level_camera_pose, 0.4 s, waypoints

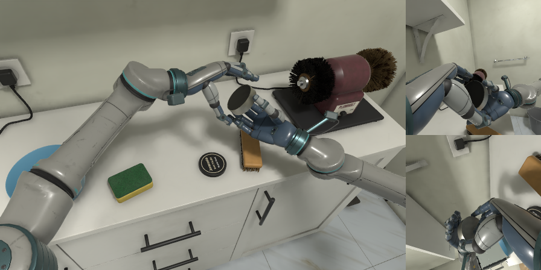R 118 398 460, -74 -66 8, -41 54 73, 38, tips 19 10 124, 22 85 123, 5 40 110, -14 80 121, -29 102 98. L 101 384 449, 76 65 -6, -51 53 -68, 93, tips 16 10 122, 21 -102 119, 3 -104 123, -12 -104 120, -28 -98 100. Camera 610, 3 75 66, 100 -5 0
R530600365426434508459554573038t500500500i500500500m500500500r500500500l500500500 L525596362576565494449553432093t500500500i500500500m500500500r500500500l500500500

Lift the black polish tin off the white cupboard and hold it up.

R530599365426434508459554573020t496540487i500492500r502486498 L524595362t499500500i501498500m501498500r500498499l500497499
